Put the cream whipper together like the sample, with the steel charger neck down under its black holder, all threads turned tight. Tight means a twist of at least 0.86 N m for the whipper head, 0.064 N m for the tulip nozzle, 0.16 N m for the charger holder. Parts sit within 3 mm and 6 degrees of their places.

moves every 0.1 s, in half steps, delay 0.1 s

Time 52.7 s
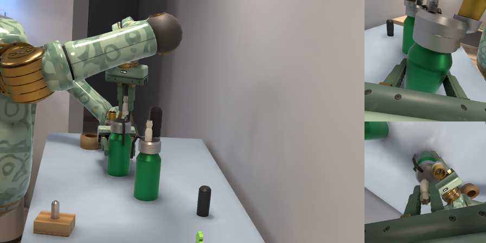C514 R469602668503600509403501525017e493537596 L468631664522519404403500478066e397580724

R500516500
R499514498
R499508498
hold
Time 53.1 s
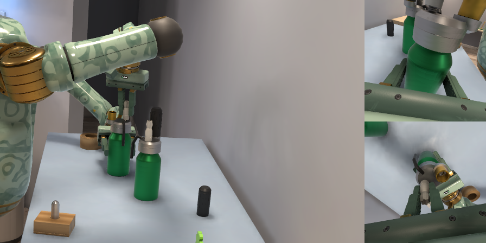C514 R469605669503600510402501522017e493539597 L468631664522519404403500478066e397580724

hold
R501506497500550500500 L499500498502496499500
R501506497500600500500 L499500498502492499500
R502506499500616500500e495514518 L500500500500490500500
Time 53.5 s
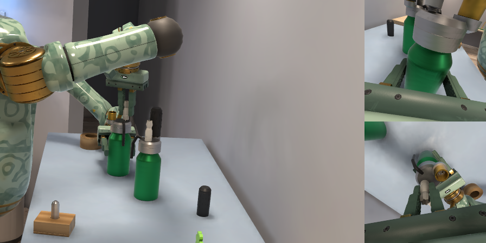C514 R469605669504600509407500537017e493539597 L468631663523519405403500476066e396580725

R502506499501618502500 L502500499502488499500e489496510
R501506497503618501500 L502500499502488499500
R500506500502618499500 L502500499502490499500
R500506500502620499500 L502500499500490500500
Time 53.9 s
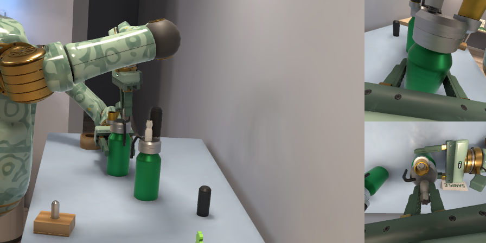C514 R469605669509600503459501591017e492541601 L468631664530519406405500469066e393580727

R500504500503618501500 L502500499500490500500
R498504501503618501500 L499500498500490500500
R498504501502618499500 L499500498500488500500
R498504501502618499500e504528505 L499500498500490500500
